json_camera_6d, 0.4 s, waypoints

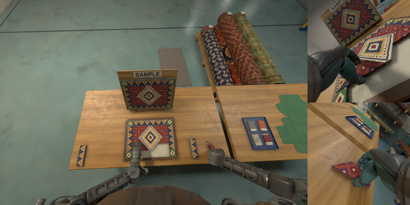R 483 397 833, 0 37 93, 100 -9 4, 47, tips 15 15 125, 24 77 125, 6 77 125, -10 40 66. L -115 367 832, -1 16 99, 3 99 -16, 50, tips 15 -14 125, 24 -79 126, 6 -78 125, -10 -42 56. Base. Head 0 69. Camera 1737, 0 -36 -93
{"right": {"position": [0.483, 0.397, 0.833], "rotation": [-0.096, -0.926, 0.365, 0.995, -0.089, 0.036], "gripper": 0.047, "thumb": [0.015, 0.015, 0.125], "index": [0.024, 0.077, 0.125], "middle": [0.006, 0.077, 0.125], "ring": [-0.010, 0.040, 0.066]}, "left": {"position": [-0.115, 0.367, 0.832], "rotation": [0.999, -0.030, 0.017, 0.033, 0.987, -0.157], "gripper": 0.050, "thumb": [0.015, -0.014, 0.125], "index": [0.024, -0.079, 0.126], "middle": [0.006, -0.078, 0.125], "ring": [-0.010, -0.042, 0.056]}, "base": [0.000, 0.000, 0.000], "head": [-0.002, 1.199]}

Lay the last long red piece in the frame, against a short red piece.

{"right": {"position": [0.483, 0.397, 0.833], "rotation": [-0.105, -0.928, 0.357, 0.994, -0.098, 0.038], "gripper": 0.030, "thumb": [0.016, 0.030, 0.122], "index": [0.023, 0.070, 0.124], "middle": [0.006, 0.070, 0.123], "ring": [-0.010, 0.041, 0.062]}, "left": {"position": [-0.126, 0.361, 0.810], "rotation": [0.999, -0.034, 0.009, 0.035, 0.987, -0.158], "gripper": 0.056, "thumb": [0.015, -0.012, 0.125], "index": [0.024, -0.082, 0.126], "middle": [0.006, -0.082, 0.125], "ring": [-0.010, -0.040, 0.062]}, "base": [0.000, 0.000, 0.000], "head": [-0.002, 1.199]}
